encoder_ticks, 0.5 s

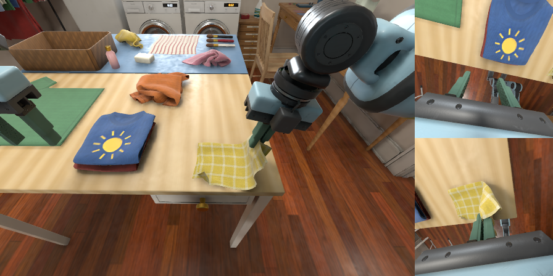R joints 127 37 -76 113 100 -91 80, 468 -100 898, 1 22 -98, -4 -98 -22, 3. L joints 139 65 -79 118 -73 108 -124, 429 318 948, 0 0 -100, 0 -100 0, 60. Torso joints 272. Base. Camera 233 1 1171, 67 1 -75, 2 -100 0
3495,2467,1187,3330,3183,1009,2953,3,3632,2792,1150,3394,1220,3278,639,60,272,0,0,2048

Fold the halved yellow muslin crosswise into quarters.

3590,2292,1070,3224,3191,897,3016,5,3639,2793,1143,3394,1221,3274,638,60,272,0,0,2048
